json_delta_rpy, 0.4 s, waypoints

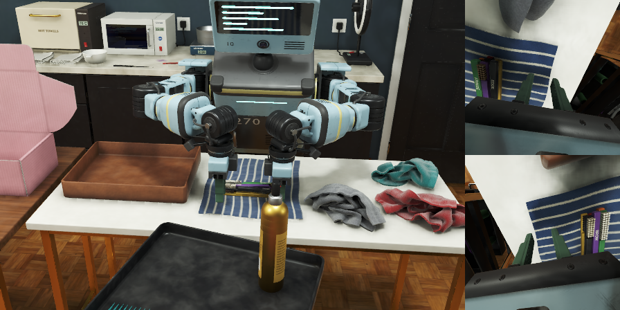R 612 -91 856, 1 1 -100, -100 0 -1, 34. L 616 70 851, 0 1 -100, 100 0 0, 33. Base. Camera 1674 38 1477, -90 -8 -43, -9 100 1

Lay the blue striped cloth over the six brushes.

{"right": {"position": {"x": -4.1, "y": 0.9, "z": -37.0}, "rotation": {"roll": 0.0, "pitch": -0.1, "yaw": 0.0}}, "left": {"position": {"x": -4.4, "y": 0.4, "z": -36.8}}, "base": {"forward": -0.1, "left": 0.1, "turn_left": 0.0}}
